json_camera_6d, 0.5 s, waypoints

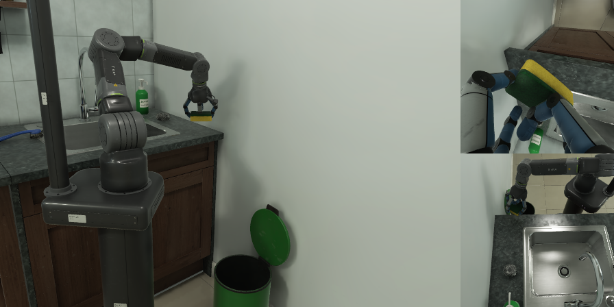R -132 -174 1584, -2 73 69, -100 -1 -2, 80, tips 0 -48 147, -21 0 94, 0 48 147, -51 0 147. Camera 1320, 5 -94 -33
{"arm": {"position": [-0.132, -0.174, 1.584], "rotation": [0.009, 0.688, -0.726, -1.000, -0.012, -0.023], "gripper": 0.080, "thumb": [0.000, -0.048, 0.147], "index": [-0.021, 0.000, 0.094], "middle": [0.000, 0.048, 0.147], "ring": [-0.051, 0.000, 0.147]}}

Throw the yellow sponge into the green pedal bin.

{"arm": {"position": [-0.060, -0.082, 1.501], "rotation": [-0.046, 0.662, -0.748, -0.996, 0.024, 0.082], "gripper": 0.065, "thumb": [0.000, -0.045, 0.146], "index": [-0.020, 0.000, 0.095], "middle": [0.000, 0.043, 0.147], "ring": [-0.050, 0.000, 0.146]}}
